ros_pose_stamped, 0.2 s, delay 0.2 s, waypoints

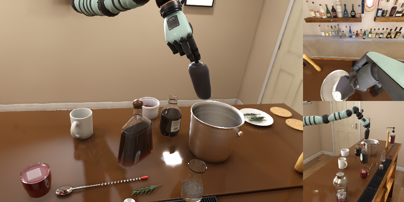R 741 -357 357, 42 38 -83, 37 -90 -22, 2, tips 15 37 124, 21 55 126, 5 53 125, -12 43 56, -28 40 51. Base. Camera 895 -1015 537, -36 81 -46, 90 43 6
pose: {position: {x: 0.7412, y: -0.3574, z: 0.3569}, orientation: {x: -0.943, y: -0.157, z: -0.249, w: 0.158}}
gripper: {position: 0.0021}
thumb: {thumb_x: 0.0148, thumb_y: 0.0371, thumb_z: 0.1239}
index: {index_x: 0.0211, index_y: 0.0552, index_z: 0.1256}
middle: {middle_x: 0.0050, middle_y: 0.0533, middle_z: 0.1247}
ring: {ring_x: -0.0118, ring_y: 0.0431, ring_z: 0.0559}
little: {little_x: -0.0277, little_y: 0.0401, little_z: 0.0510}
base: {forward: 0.0000, left: 0.0000, turn_left: 0.000}

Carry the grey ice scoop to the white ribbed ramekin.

pose: {position: {x: 0.7415, y: -0.3576, z: 0.3571}, orientation: {x: -0.942, y: -0.157, z: -0.249, w: 0.158}}
gripper: {position: 0.0000}
thumb: {thumb_x: 0.0186, thumb_y: 0.0577, thumb_z: 0.1157}
index: {index_x: 0.0202, index_y: 0.0385, index_z: 0.1188}
middle: {middle_x: 0.0050, middle_y: 0.0454, middle_z: 0.1205}
ring: {ring_x: -0.0117, ring_y: 0.0429, ring_z: 0.0551}
little: {little_x: -0.0273, little_y: 0.0393, little_z: 0.0509}
base: {forward: -0.0925, left: 0.0808, turn_left: 0.016}
